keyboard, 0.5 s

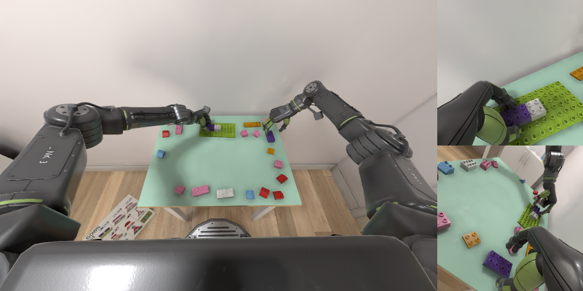R 268 538 464, 0 100 0, -100 0 -7, 54, tips 15 12 124, 24 81 125, 6 81 125, -10 40 66, -22 39 60. L -56 567 517, 39 92 -2, -5 0 -100, 26, tips 16 -25 124, 24 -67 125, 6 -67 125, -10 -43 56, -22 -42 51. Base. Head -1 55. Camera 1346, 0 82 57, 100 0 0

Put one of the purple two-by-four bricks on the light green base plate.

R> x1 L> d1 f4 w1 x15 thumb 0 -6 -2 index 0 2 -1 middle 1 2 0
